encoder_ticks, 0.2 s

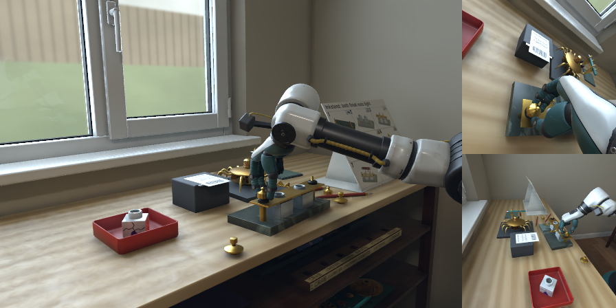R joints 21 33 89 5 -81 46, 508 -507 85, 0 0 -100, 66 -75 0, 15, tips 11 31 124, 24 64 125, 6 58 124, -10 43 56, -22 42 51. Torso joints 318. Base. Camera 340 273 317, 30 -94 -18, -95 -30 -2
2290,2420,3057,2110,1123,2573,15,11,31,124,24,64,125,6,58,124,-10,43,56,-22,42,51,318,0,0,2048

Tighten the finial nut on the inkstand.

2306,2404,3042,2080,1105,2599,1,20,38,123,23,58,124,6,59,124,-11,42,56,-22,41,51,318,0,0,2048
